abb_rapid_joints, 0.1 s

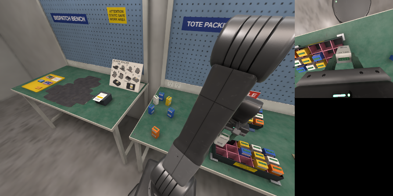R joints 26 25 103 1 52 -16, 382 -228 180, 1 1 -100, 18 98 1, 45. Torso joints 475. Base. Camera -90 31 727, 72 29 -63, 38 -93 0
MoveAbsJ [26.1,25.1,103.0,0.9,51.9,-16.5], vmax, fine, tool0;
g_MoveTo 45.0;
Set_torso [474.8];
Set_base [0.0,0.0,0.0];

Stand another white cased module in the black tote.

MoveAbsJ [34.6,28.7,97.9,0.0,53.4,-28.3], vmax, fine, tool0;
g_MoveTo 33.9;
Set_base [-0.1,-0.1,0.0];
